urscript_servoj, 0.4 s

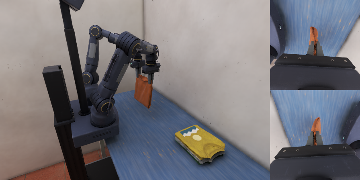R joints -10 25 21 94 -25 75 -56, 433 -81 318, -1 2 -100, -100 -10 1, 8. L joints -35 22 -11 97 -14 70 -54, 418 87 315, -1 -3 -100, 100 9 -1, 7. Torso joints 573. Base. Camera -72 -981 731, 36 84 -42, 91 -41 -4
servoj([-0.1821, 0.4382, 0.3606, 1.6323, -0.4436, 1.3027, -0.9780]) # right
rq_move(237) # right
servoj([-0.6088, 0.3849, -0.1873, 1.6928, -0.2361, 1.2219, -0.9508]) # left
rq_move(238) # left
set_torso([0.573])
set_base([0.000, 0.000, 0.0000])

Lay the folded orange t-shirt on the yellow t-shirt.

servoj([-0.1855, 0.4326, 0.3590, 1.6422, -0.4482, 1.2894, -0.9640]) # right
rq_move(254) # right
servoj([-0.6135, 0.3775, -0.1897, 1.7023, -0.2431, 1.2111, -0.9376]) # left
rq_move(255) # left
set_base([-0.003, -0.065, 0.0417])
